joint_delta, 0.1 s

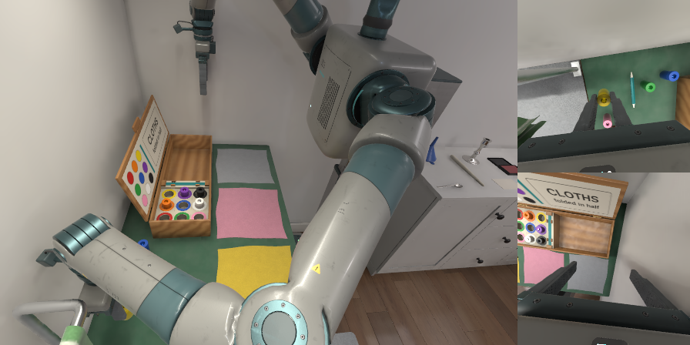R joints 135 -17 137 124 -118 -46 -77, 471 -374 1128, 0 0 -100, 0 -100 0, 128. L joints 65 50 -78 88 74 -82 38, 634 369 903, 1 0 -100, 0 -100 0, 30. Torso joints 818. Camera 429 639 1546, -17 -74 -65, -98 13 12

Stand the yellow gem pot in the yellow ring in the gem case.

R499501500499500500500500 L528482505543512454556494
